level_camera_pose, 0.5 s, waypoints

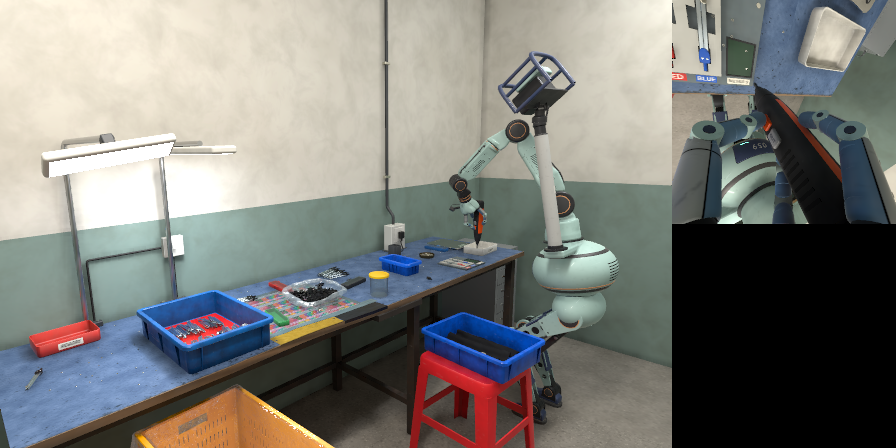R 705 414 2173, 47 85 24, 76 -53 38, 43, tips 0 -32 146, 25 13 146, -26 13 146. Base. Camera 622, 0 18 98, 100 3 0
R676603793547585524576447538043t500500500i500500500m500500500 B500500500

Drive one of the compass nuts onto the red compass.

R677611794547585524576447538029t500501499i492500498m508499498
